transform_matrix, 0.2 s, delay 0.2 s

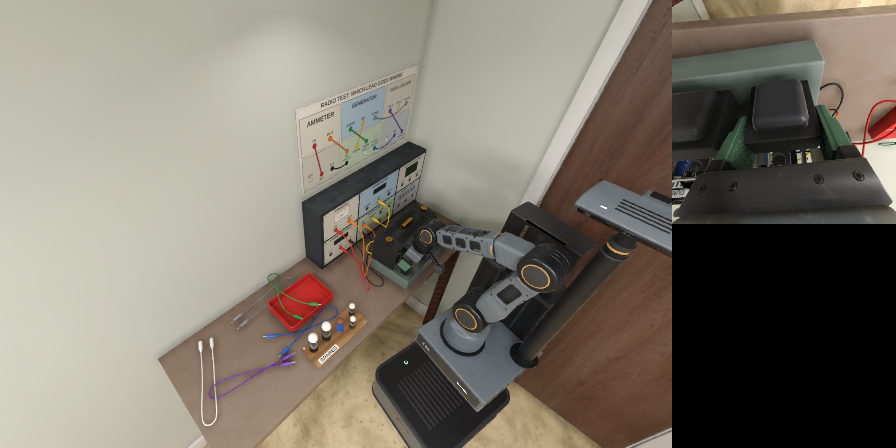R 100 -281 109, 11 -30 -95, 94 33 0, 68. Base. Camera 767 248 1039, -40 -62 -68, -84 53 1
matrix: -0.314 0.943 0.107 0.100 0.894 0.332 -0.301 -0.281 -0.320 0.001 -0.948 0.109; gripper: 0.068
base: 0.000 0.000 0.000

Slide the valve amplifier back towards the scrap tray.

matrix: -0.356 0.927 0.120 0.124 0.872 0.376 -0.314 -0.275 -0.336 -0.007 -0.942 0.119; gripper: 0.057
base: 0.000 0.000 0.001
